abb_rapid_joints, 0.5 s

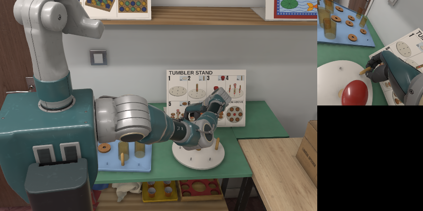R joints 30 45 8 44 72 -82 -77, 523 -504 1001, -1 10 -100, 76 64 5, 3, tips 15 37 124, 24 59 126, 6 51 125, -10 43 56, -22 42 51. Torso joints 918. Base. Camera -535 -111 1867, 81 -18 -56, -19 -98 4
MoveAbsJ [30.0,44.6,8.0,44.5,72.0,-82.4,-77.0], vmax, fine, tool0;
g_MoveTo 2.7;
Set_thumb [15.2,37.3,123.8];
Set_index [24.1,59.0,125.5];
Set_middle [6.2,51.0,125.2];
Set_ring [-9.9,42.8,55.7];
Set_little [-21.7,41.7,51.1];
Set_torso [917.5];
Set_base [0.0,0.0,0.0];

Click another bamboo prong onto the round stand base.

MoveAbsJ [29.6,44.6,8.1,45.1,72.1,-82.4,-76.7], vmax, fine, tool0;
g_MoveTo 0.0;
Set_thumb [16.3,48.3,120.0];
Set_index [21.7,49.0,121.7];
Set_middle [6.3,50.9,125.5];
Set_ring [-10.0,43.2,55.1];
Set_little [-21.1,40.9,51.8];
Set_base [0.1,0.0,0.0];
